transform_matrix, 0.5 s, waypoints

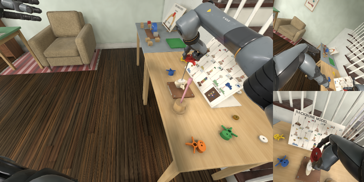R 767 -102 1002, 30 12 -95, 22 -97 -5, 30, tips 16 14 124, 26 76 125, 6 45 64, -14 43 56. L 433 419 1259, 62 -73 -28, -74 -67 10, 96, tips 17 13 122, 29 -106 123, 6 -107 125, -18 -107 121. Base. Head 16 45. Camera 128 23 1329, 68 19 -71, 28 -96 0
right matrix: 0.926 0.223 0.304 0.767 0.195 -0.974 0.118 -0.102 0.323 -0.050 -0.945 1.002; gripper: 0.030; thumb: 0.016 0.014 0.124; index: 0.026 0.076 0.125; middle: 0.006 0.045 0.064; ring: -0.014 0.043 0.056
left matrix: 0.257 -0.739 0.623 0.433 -0.144 -0.667 -0.731 0.419 0.956 0.098 -0.277 1.259; gripper: 0.096; thumb: 0.017 0.013 0.122; index: 0.029 -0.106 0.123; middle: 0.006 -0.107 0.125; ring: -0.018 -0.107 0.121
base: 0.000 0.000 0.000
head: 0.280 0.788

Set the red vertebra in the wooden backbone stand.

right matrix: 0.929 0.213 0.302 0.766 0.184 -0.975 0.123 -0.100 0.321 -0.059 -0.945 0.913; gripper: 0.015; thumb: 0.019 0.031 0.121; index: 0.025 0.059 0.122; ring: -0.013 0.043 0.056
left matrix: 0.256 -0.739 0.623 0.432 -0.144 -0.667 -0.731 0.418 0.956 0.098 -0.277 1.259
